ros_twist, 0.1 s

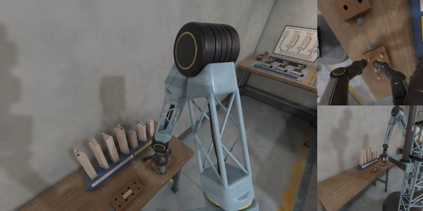R 463 131 69, 6 1 -100, 98 17 6, 14, tips 0 -20 176, 30 125 157, 0 18 178, -30 125 157. Base. Camera 25 193 908, 76 -10 -64, -13 -99 0

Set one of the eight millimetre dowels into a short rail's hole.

twist: {linear: {x: 0.000, y: 0.000, z: 0.000}, angular: {x: 0.00, y: 0.00, z: 0.00}}
gripper: {position: 0.014}
thumb: {thumb_x: 0.000, thumb_y: 0.000, thumb_z: 0.000}
index: {index_x: 0.000, index_y: 0.000, index_z: 0.000}
middle: {middle_x: 0.000, middle_y: 0.000, middle_z: 0.000}
ring: {ring_x: 0.000, ring_y: 0.000, ring_z: 0.000}
cmd_vel: {linear: {x: 0.000, y: 0.000}, angular: {z: 0.00}}
